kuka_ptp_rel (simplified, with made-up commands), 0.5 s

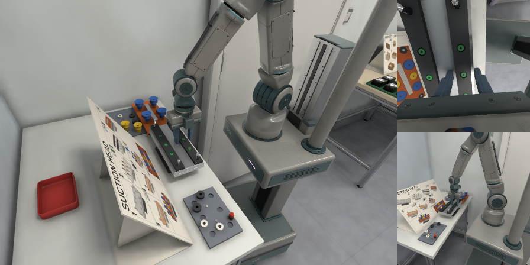R joints -16 14 -19 136 9 31 70, 396 -10 80, 0 0 -100, -99 -15 0, 42. Torso joints 526. Base. Camera 586 590 621, -30 -72 -63, -94 33 7

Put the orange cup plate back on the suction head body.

PTP_REL {A1 2.36, A2 -4.11, A3 -2.80, A4 -4.07, A5 -3.09, A6 8.02, A7 -2.22}
